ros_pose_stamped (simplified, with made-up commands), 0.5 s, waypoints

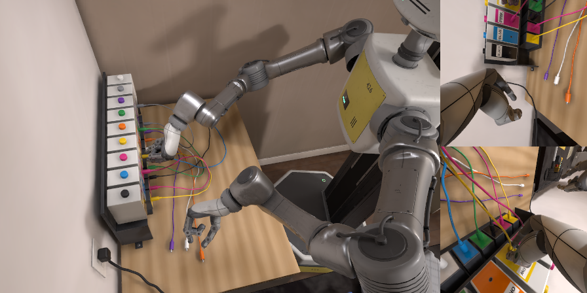R 796 126 158, 86 4 -52, -25 91 -34, 0, tips 17 39 134, 18 61 136, 7 49 68, -11 47 60. L 604 418 177, 17 64 -75, -97 26 -1, 12, tips 15 -31 134, 16 -70 136, 6 -47 80, -11 -43 71. Base. Camera 568 691 966, -2 -61 -79, -100 -3 4
right_pose: {position: {x: 0.7964, y: 0.1255, z: 0.1583}, orientation: {x: -0.198, y: 0.848, z: -0.088, w: 0.484}}
right_gripper: {position: 0.0001}
right_thumb: {thumb_x: 0.0166, thumb_y: 0.0389, thumb_z: 0.1343}
right_index: {index_x: 0.0179, index_y: 0.0615, index_z: 0.1357}
right_middle: {middle_x: 0.0072, middle_y: 0.0488, middle_z: 0.0676}
right_ring: {ring_x: -0.0108, ring_y: 0.0472, ring_z: 0.0600}
left_pose: {position: {x: 0.6042, y: 0.4175, z: 0.1766}, orientation: {x: -0.571, y: 0.740, z: 0.216, w: 0.284}}
left_gripper: {position: 0.0116}
left_thumb: {thumb_x: 0.0153, thumb_y: -0.0308, thumb_z: 0.1340}
left_index: {index_x: 0.0165, index_y: -0.0697, index_z: 0.1357}
left_middle: {middle_x: 0.0064, middle_y: -0.0474, middle_z: 0.0799}
left_ring: {ring_x: -0.0107, ring_y: -0.0432, ring_z: 0.0713}
base: {forward: 0.0000, left: 0.0000, turn_left: 0.000}

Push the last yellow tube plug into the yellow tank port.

right_pose: {position: {x: 0.8083, y: 0.1256, z: 0.1565}, orientation: {x: -0.198, y: 0.847, z: -0.089, w: 0.486}}
right_gripper: {position: 0.0000}
right_thumb: {thumb_x: 0.0216, thumb_y: 0.0749, thumb_z: 0.1163}
right_index: {index_x: 0.0242, index_y: 0.0265, index_z: 0.1166}
right_middle: {middle_x: 0.0072, middle_y: 0.0487, middle_z: 0.0679}
right_ring: {ring_x: -0.0108, ring_y: 0.0468, ring_z: 0.0600}
left_pose: {position: {x: 0.6059, y: 0.4179, z: 0.1752}, orientation: {x: -0.571, y: 0.740, z: 0.216, w: 0.283}}
left_gripper: {position: 0.0114}
left_thumb: {thumb_x: 0.0155, thumb_y: -0.0305, thumb_z: 0.1343}
left_index: {index_x: 0.0163, index_y: -0.0695, index_z: 0.1356}
left_middle: {middle_x: 0.0062, middle_y: -0.0474, middle_z: 0.0800}
left_ring: {ring_x: -0.0107, ring_y: -0.0433, ring_z: 0.0712}
base: {forward: -0.0001, left: 0.0000, turn_left: 0.000}
